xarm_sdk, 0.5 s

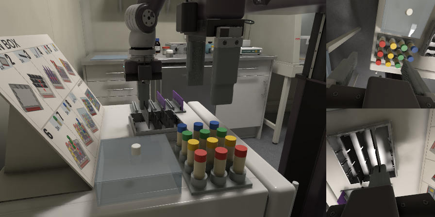R 519 31 80, 0 -1 -100, 100 5 0, 1. L 449 300 196, 0 0 -100, 0 -100 0, 94. Base. Camera 577 602 276, -18 -92 -34, -98 20 0
right.set_servo_cartesian([519.2, 31.5, 80.2, 179.8, 0.3, 92.9])
right.set_gripper_position(12)
left.set_servo_cartesian([449.0, 299.7, 195.9, 179.7, 0.3, -0.1])
left.set_gripper_position(850)
base.move(0.0, 0.0, 0.0)

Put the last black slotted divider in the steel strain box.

right.set_servo_cartesian([519.0, 29.2, 73.7, 179.9, 0.4, 93.4])
right.set_gripper_position(3)
left.set_servo_cartesian([449.4, 299.5, 195.8, 179.8, 0.3, -0.1])
base.move(-0.1, 0.1, 0.0)
